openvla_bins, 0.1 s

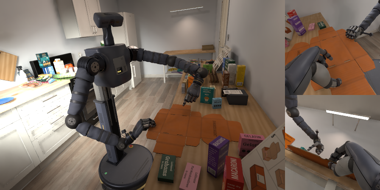R 65 180 968, 96 -5 27, 5 -94 -34, 0, tips 16 43 121, 20 56 124, 4 56 124, -13 56 121, -28 56 109. L 280 44 1032, -34 81 48, 34 -37 87, 41, tips 15 -8 124, 15 -85 125, 6 -43 74, -10 -40 66, -21 -39 60. Base. Camera 1401, -10 -92 -38

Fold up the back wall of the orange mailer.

117 127 134 128 129 128 0 128 128 128 128 127 127 128 128 128 128 128 128 128 128 128 129 135 131 128 128 128 109 128 128 128 128 128 128 128 128 128 128 128 128 128 128 128 128 128 128
